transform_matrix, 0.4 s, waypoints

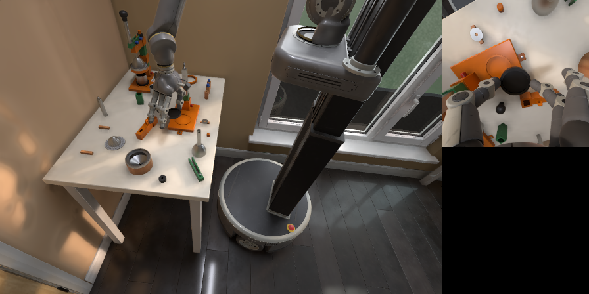R 519 152 857, -6 3 -100, 19 98 2, 60, tips 0 -43 176, 30 100 174, 0 41 178, -30 100 173. Base. Camera 113 766 1426, 18 -65 -74, -93 -35 8
matrix: -0.981 0.185 -0.061 0.519 0.184 0.983 0.027 0.152 0.065 0.016 -0.998 0.857; gripper: 0.060; thumb: 0.000 -0.043 0.176; index: 0.030 0.100 0.174; middle: 0.000 0.041 0.178; ring: -0.030 0.100 0.173
base: 0.000 0.000 0.000

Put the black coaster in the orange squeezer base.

matrix: -0.890 0.456 -0.005 0.503 0.456 0.890 0.006 0.117 0.008 0.003 -1.000 0.838; gripper: 0.046; thumb: 0.000 -0.038 0.175; middle: 0.000 0.033 0.176
